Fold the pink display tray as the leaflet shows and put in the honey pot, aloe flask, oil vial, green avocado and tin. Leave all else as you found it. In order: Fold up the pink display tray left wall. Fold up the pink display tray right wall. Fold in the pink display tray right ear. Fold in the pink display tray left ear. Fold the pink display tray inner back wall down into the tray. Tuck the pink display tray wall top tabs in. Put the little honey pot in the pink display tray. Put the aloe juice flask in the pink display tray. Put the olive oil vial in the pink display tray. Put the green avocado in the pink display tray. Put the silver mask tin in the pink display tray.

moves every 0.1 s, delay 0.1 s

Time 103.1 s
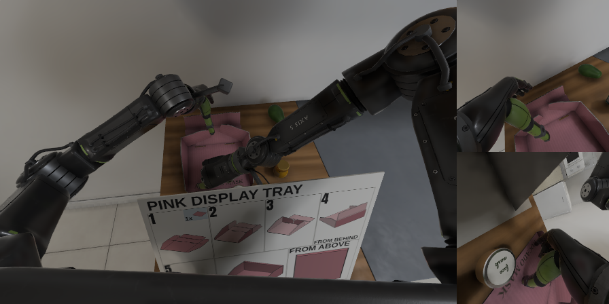C555 R495639317485592536407499464050t510503624i511593625m506543573r490540565l478539559e573537312 L493609358525596511508510401096t516512623i520395624m504395626r488396622l472401605e418593297 E502556

L500499505t499488501i501515501m500511500r500510499l500512504
L499498513t500489501m500512500r500511500l500506503
L498497519501500500500t500486500i500512500m500512500r500511500l501504502
L498496522502500500500t500488500i500511500m500512500r500512500l501509502
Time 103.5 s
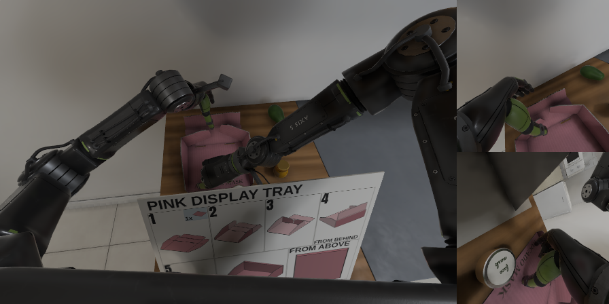C555 R495639318485592536407499464050t510503624i511593625m506543573r490540565l478539559e573538312 L492608362525596511508510401079t515501624i521409625m504405625r488405622l472406607e419592298 E502556

L497496523503499500500t500487500i500512500m500512500r500511500l501512502
L497497523504499500500t500493500i500505500m500511500r500511500
L497498521504499500500t500495500i500504500m500505500r500505500l500504500
L497499520504499500500t500496500m500503500r500504500
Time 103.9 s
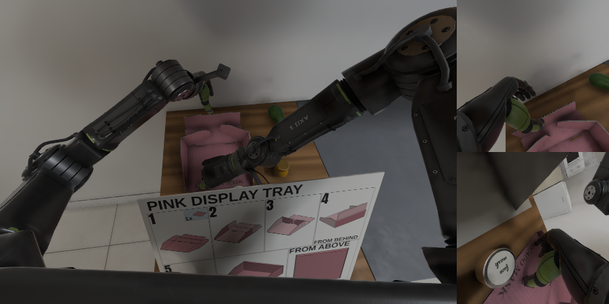C555 R495639317485592536407499464050t510503624i511593625m506543573r490540565l478539559e573537312 L491607373524596517509515402054t515488624i521419625m504420625r488419622l473417609e421590301 E502556

L497499520505499500500t500494500i500504500
L497500519505498500500t500498500i500501500
L497502517505498500500
L498505515505499500500i500499500
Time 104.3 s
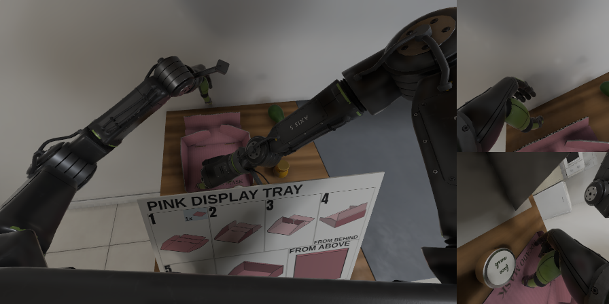C555 R495639317485592536407499464050t510503624i511593625m506543573r490540565l478539559e573537312 L490607381524594524511522403048t515484624i521422626m504421625r488421622l473418609e423590301 E502556

L498509512503499500500e501501500
L499512509e501501500
L499514506
L500516501
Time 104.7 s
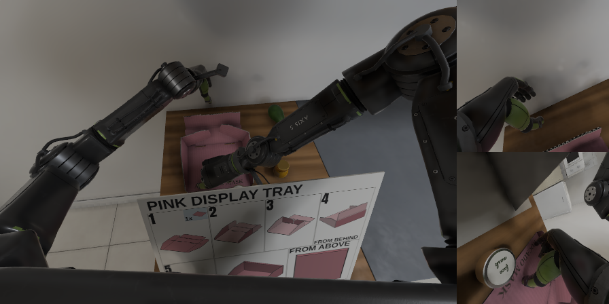C555 R495639317485592536407499464050t510503624i511593625m506543573r490540565l478539559e573537312 L489611386523594526511524404049t515485624i521421626m504421625r488421622l473418609e423590301 E502556

L500516496
L501515491
L501512486
L502508482498500500500
